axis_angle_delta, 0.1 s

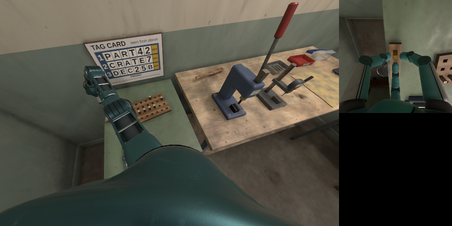R 513 490 83, 4 2 -100, -11 -99 -3, 23, tips 0 -20 152, 17 10 152, -17 10 153. Base. Camera 99 9 658, 53 7 -84, 12 -99 0

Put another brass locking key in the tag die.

position: -0.1 0.0 -0.9; rotation: 0.08 -0.69 0.72 0.6; gripper: 2.3; thumb: 0.0 0.0 0.0; index: 0.0 0.0 0.0; middle: 0.0 0.0 0.0
base: 0.0 0.0 0.0
